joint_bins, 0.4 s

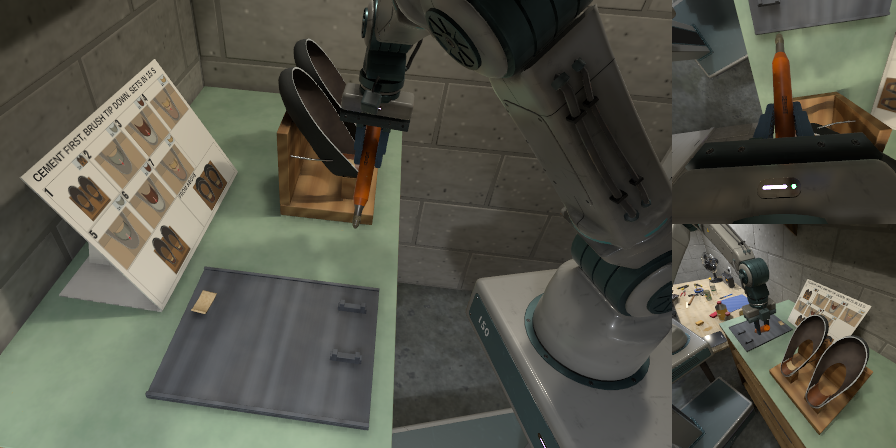R joints -3 40 -80 118 49 64 10, 299 -346 214, 6 0 -100, 94 -35 5, 25. Torso joints 554. Camera 501 311 665, -17 -73 -66, -98 19 4

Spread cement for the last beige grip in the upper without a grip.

151 139 125 112 137 91 113 0 128
